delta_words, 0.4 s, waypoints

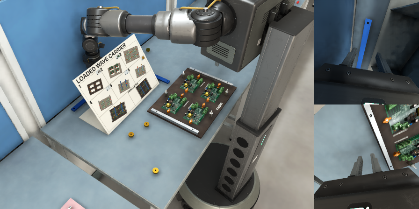R 326 965 1224, 0 100 -1, -75 0 -66, 24. L -313 948 1099, 0 100 0, 82 0 -57, 57. Base. Camera 1049, -1 73 69, 100 1 0

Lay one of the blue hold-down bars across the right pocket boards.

R right 0 tipaway 0 L left 1 down 81 away 1 tipaway 0 B500500500
